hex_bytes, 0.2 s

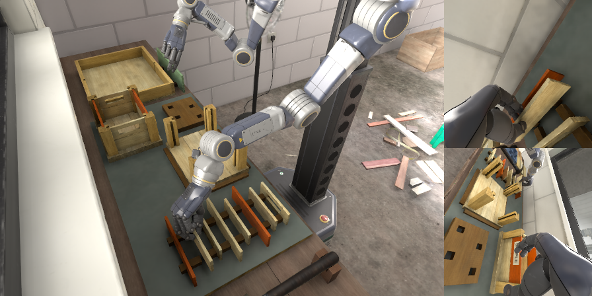R -202 522 1050, -41 91 -1, 3 0 -100, 61, tips 15 9 124, 24 84 126, 6 84 125, -10 40 66, -22 39 60. L -82 665 393, 20 90 -39, 88 1 48, 3, tips 15 -36 124, 24 -54 125, 6 -54 125, -10 -40 64, -21 -39 57. Base. Camera 1550, -1 68 73, 100 1 0

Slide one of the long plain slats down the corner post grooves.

8008008008008008005ED8008008008008008008008008008008008008008008007A98315FA800800800FFF8008008007FA8137F48008008008018017DF8067FF7EF800800800
